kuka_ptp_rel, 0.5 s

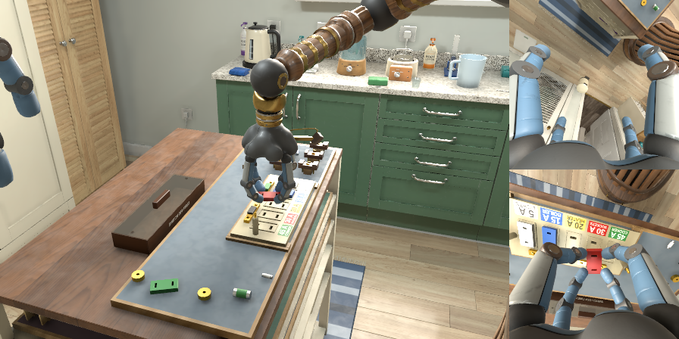R joints 45 69 -114 115 60 -79 8, 528 -123 105, 0 1 -100, 36 93 0, 44, tips 0 -32 178, 32 1 179, 1 32 178, -31 -1 178. L joints -19 101 81 112 -104 -94 -5, 522 551 511, 0 0 -100, 0 -100 0, 195, tips 0 110 179, 110 0 179, 0 -110 179, -110 0 179. Torso joints 567. Base. Camera 92 719 664, 44 -77 -46, -87 -48 -2

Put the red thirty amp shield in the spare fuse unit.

R: PTP_REL {A1 1.87, A2 -4.06, A3 -1.26, A4 -2.80, A5 -3.63, A6 0.44, A7 9.23}
R: GRIP(29.7)
L: PTP_REL {A1 -0.11, A2 0.03, A3 -0.09, A4 0.09, A5 -0.06, A6 -0.01, A7 0.00}
